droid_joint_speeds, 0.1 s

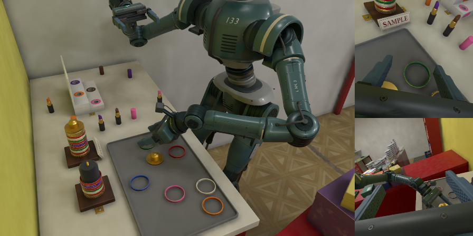R joints 43 47 -15 122 -62 56 -23, 397 -97 382, 15 99 -7, 99 -15 -8, 110. L joints 48 48 -65 108 -113 36 -6, 502 76 62, 44 -68 -58, -84 -55 0, 75. Torso joints 417. Base. Camera 890 762 703, -49 -65 -59, -80 60 0

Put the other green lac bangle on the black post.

[0.00, 0.00, 0.00, 0.00, 0.00, 0.00, 0.00, 0.00, -0.02, 0.00, 0.00, 0.05, 0.00, 0.00, 0.01, 0.32, 0.000, 0.000, 0.000, 0.00]
